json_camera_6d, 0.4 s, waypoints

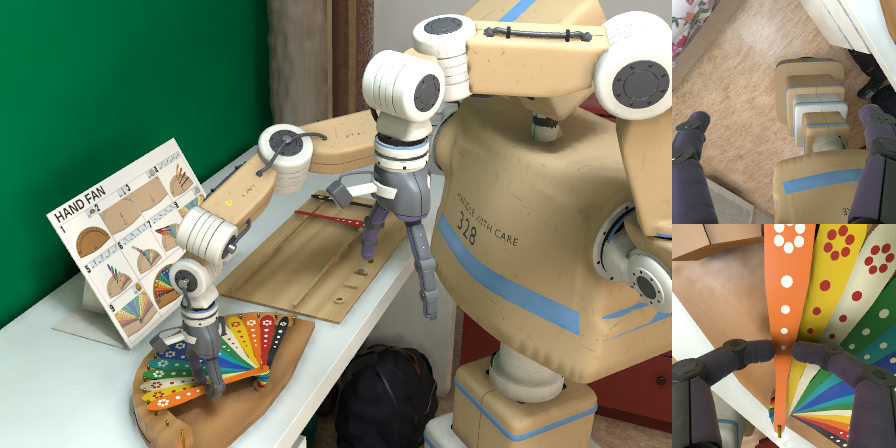R -221 283 1423, 0 89 46, -52 -39 76, 12, tips 0 -15 130, 0 14 130. L 72 63 990, 0 89 46, -44 -41 80, 126, tips 0 75 146, 0 -74 147. Base. Camera 1678, 0 -89 -46
{"right": {"position": [-0.221, 0.283, 1.423], "rotation": [-0.852, 0.237, -0.467, -0.524, -0.389, 0.757], "gripper": 0.012, "thumb": [0.000, -0.015, 0.130], "index": [0.000, 0.014, 0.130]}, "left": {"position": [0.072, 0.063, 0.990], "rotation": [-0.896, 0.207, -0.392, -0.443, -0.409, 0.797], "gripper": 0.126, "thumb": [0.000, 0.075, 0.146], "index": [0.000, -0.074, 0.147]}, "base": [0.000, 0.000, 0.000]}

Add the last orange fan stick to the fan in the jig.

{"right": {"position": [-0.220, 0.283, 1.423], "rotation": [-0.856, 0.235, -0.460, -0.517, -0.389, 0.763], "gripper": 0.016, "thumb": [0.000, -0.017, 0.130], "index": [0.000, 0.016, 0.130]}, "left": {"position": [0.072, 0.063, 0.990], "rotation": [-0.896, 0.206, -0.393, -0.444, -0.410, 0.797], "gripper": 0.126, "thumb": [0.000, 0.075, 0.146], "index": [0.000, -0.074, 0.147]}, "base": [0.000, 0.000, 0.000]}
